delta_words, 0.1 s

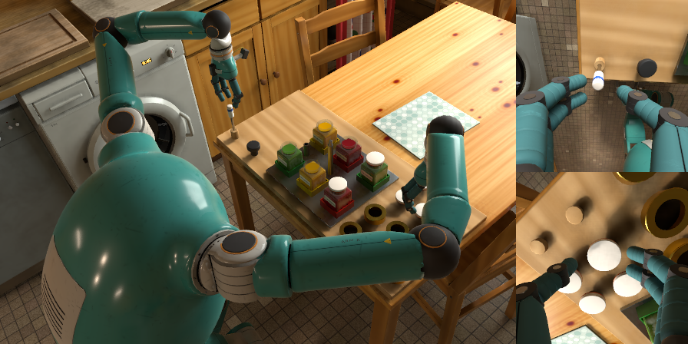R 310 939 737, -1 100 0, -100 -1 -6, 56, tips 0 -37 146, 12 36 147, -12 36 146. L -174 838 1085, -1 100 0, 60 1 -80, 34, tips 0 26 145, 12 -25 147, -12 -25 147. Base. Camera 1747, -8 73 68, 99 11 0

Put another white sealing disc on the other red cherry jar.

R left 1 down 7 away 1 tipaway 0 close 9t500505500i500495500m500495500 L open 1t500500500i500500500m500500500 B500500500
